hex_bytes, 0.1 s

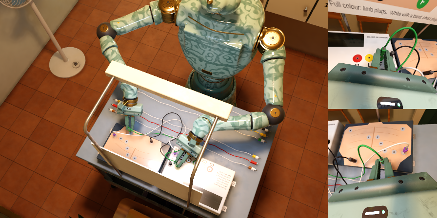R -233 1337 528, -10 72 -69, -99 0 15, 12. L -7 1327 351, -55 50 -67, -77 0 64, 13. Base. Camera 1429, -5 91 42, 100 5 0

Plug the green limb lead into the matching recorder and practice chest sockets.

7EA7F581C800800800FED7F07FA808800800800FF2800800800
